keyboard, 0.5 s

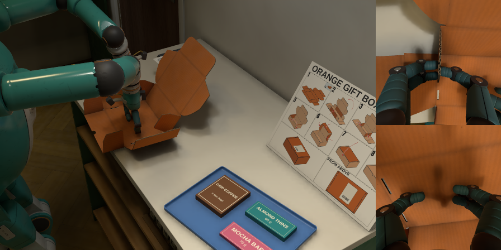R -197 945 1272, -1 100 1, -32 -1 95, 49, tips 0 -33 130, 12 33 131, -12 33 131. L -196 897 1425, 25 96 11, 41 0 -91, 0, tips 0 9 129, 12 -7 130, -12 -7 130. Base. Camera 947, -1 60 80, 100 1 0

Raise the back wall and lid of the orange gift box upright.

R> middle 0 -1 1 L> a21 f21 s10 i2 l6
